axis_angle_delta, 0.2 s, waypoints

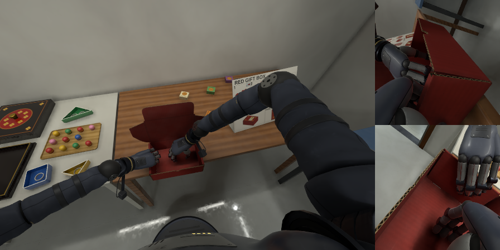R 452 -29 799, -3 -5 -100, -4 100 -5, 41, tips 15 19 124, 21 74 125, 4 76 125, -13 75 122, -27 77 109. L 457 116 820, 55 -7 -83, -3 99 -10, 11, tips 15 -37 122, 20 -62 124, 4 -62 124, -12 -62 121, -27 -63 109. Base. Head -9 52. Camera 122 -12 1486, 62 -9 -78, -15 -99 0

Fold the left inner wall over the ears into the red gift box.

right position: -0.2 -0.2 -1.0; rotation: -0.79 0.60 0.11 1.5; gripper: 4.7; thumb: 0.0 0.0 0.0; index: 0.0 0.1 0.0; middle: 0.0 1.2 0.4; little: 0.0 0.0 0.0
left position: 0.2 0.0 -0.2; rotation: -0.53 0.37 0.76 0.3; gripper: 0.0; thumb: 0.5 -2.4 -1.0; index: 0.0 1.6 -0.6; middle: 0.1 1.0 -0.4; ring: 0.0 0.4 -0.1; little: 0.0 0.1 0.0
base: 0.0 0.0 0.0
head: 0.2 0.0
